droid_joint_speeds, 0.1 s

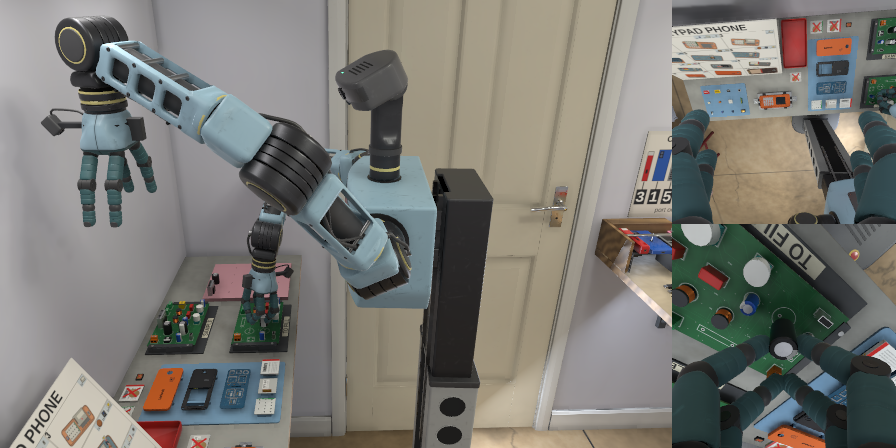R joints 85 47 -111 129 63 -65 -44, 358 -102 59, 14 13 -98, -68 73 0, 17, tips 18 -17 131, 19 16 131, -19 5 131, -19 -6 131. L joints 154 33 -130 62 -47 115 -70, 455 296 534, 0 0 -100, 0 -100 0, 112, tips 19 66 131, 19 -66 131, -19 -66 131, -19 66 131. Torso joints 774. Base. Camera 103 998 813, 4 -91 -41, -100 -5 0

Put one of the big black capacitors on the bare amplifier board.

[0.01, 0.00, -0.01, 0.00, 0.00, 0.01, 0.00, 0.98, 0.000, 0.000, 0.000, 0.000, 0.000, 0.000, 0.000, 0.000, 0.000, 0.000, 0.000, 0.000, 0.00, 0.00, 0.00, 0.00, 0.00, 0.00, 0.00, 0.00, 0.000, 0.000, 0.000, 0.000, 0.000, 0.000, 0.000, 0.000, 0.000, 0.000, 0.000, 0.000, 0.000, 0.000, 0.000, 0.00]
